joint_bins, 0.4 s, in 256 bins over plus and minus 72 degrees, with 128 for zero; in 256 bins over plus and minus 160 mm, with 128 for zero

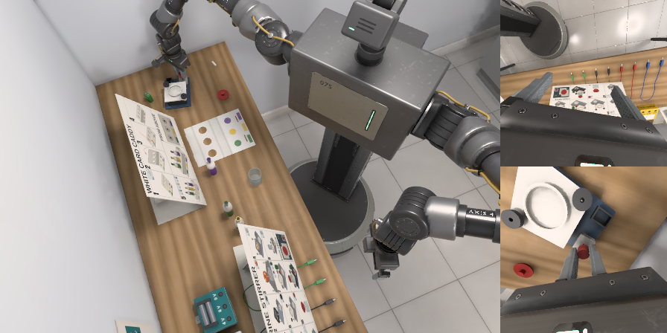R joints 64 110 -119 91 -36 8 -103, 83 -729 63, 0 0 -100, -7 -100 0, 21. L joints 132 37 -123 134 -64 19 125, 399 260 327, 0 0 -100, 83 55 0, 110. Torso joints 853. Base. Camera 719 159 1338, -31 -28 -91, -57 82 -6

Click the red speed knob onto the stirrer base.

129 124 121 125 134 128 130 0 128 128 128 128 128 128 128 255 128 128 128 128
